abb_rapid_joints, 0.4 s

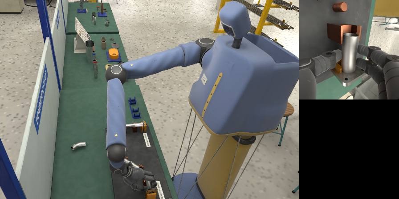R joints 84 -3 -114 80 -66 38 -2, 533 233 66, -64 7 -77, -77 5 64, 26, tips 0 -25 176, 15 24 177, -15 24 178. Torso joints 846. Base. Camera 838 942 1240, -28 -75 -60, -95 29 8
MoveAbsJ [84.3,-3.2,-113.8,79.9,-65.8,38.1,-1.9], vmax, fine, tool0;
g_MoveTo 26.0;
Set_thumb [0.0,-24.6,176.3];
Set_index [15.2,23.9,177.4];
Set_middle [-15.2,24.0,177.5];
Set_torso [846.2];
Set_base [0.0,0.0,0.0];

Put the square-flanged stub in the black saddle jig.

MoveAbsJ [84.1,-3.3,-113.9,79.6,-65.7,38.0,-2.1], vmax, fine, tool0;
g_MoveTo 11.3;
Set_thumb [0.0,-19.4,174.3];
Set_index [15.2,19.5,176.4];
Set_middle [-15.2,19.6,176.5];
